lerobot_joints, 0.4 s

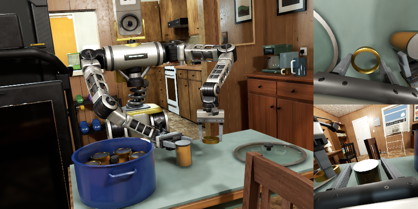R joints 49 -1 -123 72 -44 -89 -55, 452 73 106, 97 22 8, 22 -98 1, 78. L joints 84 42 -113 92 -94 61 22, 455 204 103, 0 -6 -100, -49 -87 5, 70. Torso joints 468. Base. Camera 1526 -345 492, -94 28 -18, 30 95 -9
{"right_j1.pos": 49.0, "right_j2.pos": -1.3, "right_j3.pos": -123.2, "right_j4.pos": 71.8, "right_j5.pos": -44.2, "right_j6.pos": -89.3, "right_j7.pos": -54.7, "right_grip.pos": 71, "left_j1.pos": 84.3, "left_j2.pos": 42.0, "left_j3.pos": -112.8, "left_j4.pos": 92.2, "left_j5.pos": -93.6, "left_j6.pos": 61.0, "left_j7.pos": 21.9, "left_grip.pos": 64, "t1.pos": 468.1, "forward.pos": 0.0, "left.pos": 0.0, "turn_left.pos": 0.0}

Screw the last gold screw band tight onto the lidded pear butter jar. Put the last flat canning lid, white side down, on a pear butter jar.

{"right_j1.pos": 49.9, "right_j2.pos": 1.1, "right_j3.pos": -119.0, "right_j4.pos": 76.7, "right_j5.pos": -33.4, "right_j6.pos": -80.8, "right_j7.pos": -59.7, "right_grip.pos": 71, "left_j1.pos": 85.1, "left_j2.pos": 39.6, "left_j3.pos": -107.8, "left_j4.pos": 94.3, "left_j5.pos": -91.0, "left_j6.pos": 63.3, "left_j7.pos": 71.4, "left_grip.pos": 50, "t1.pos": 468.1, "forward.pos": 0.0, "left.pos": 0.0, "turn_left.pos": 0.0}
